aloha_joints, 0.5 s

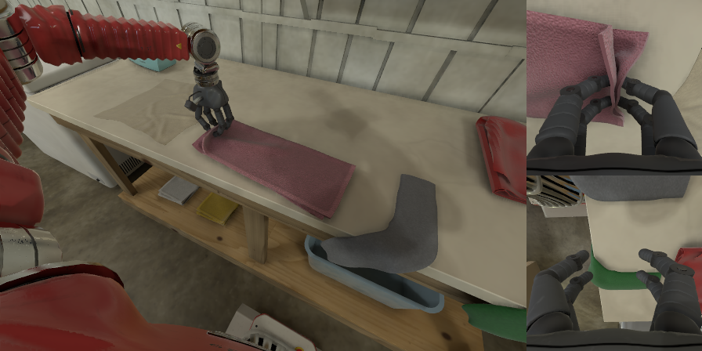R joints 123 59 -107 111 106 -92 50, 460 -300 156, 0 0 -100, 100 0 0, 70, tips 18 -43 147, 18 43 147, -18 43 147, -18 -43 147. L joints 116 60 -121 92 -80 77 118, 530 410 37, 0 0 -100, 0 100 0, 1, tips 17 11 144, 18 -6 143, -18 -8 144, -18 9 144. Torso joints 396. Camera 110 36 438, 59 30 -75, 46 -89 0
[2.022, 1.045, -2.115, 1.613, -1.396, 1.344, 2.064, 0.01, 0.017, 0.011, 0.144, 0.018, -0.006, 0.143, -0.018, -0.008, 0.144, -0.018, 0.009, 0.144, 2.151, 1.032, -1.875, 1.940, 1.851, -1.602, 0.877, 0.55, 0.018, -0.043, 0.147, 0.018, 0.043, 0.147, -0.018, 0.043, 0.147, -0.018, -0.043, 0.147, 0.396]

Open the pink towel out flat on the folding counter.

[2.022, 1.045, -2.115, 1.612, -1.396, 1.344, 2.065, 0.27, 0.018, 0.025, 0.147, 0.018, -0.024, 0.146, -0.018, -0.024, 0.146, -0.018, 0.025, 0.146, 2.151, 1.032, -1.875, 1.940, 1.851, -1.602, 0.877, 0.56, 0.018, -0.043, 0.147, 0.018, 0.043, 0.147, -0.018, 0.043, 0.147, -0.018, -0.043, 0.147, 0.396]
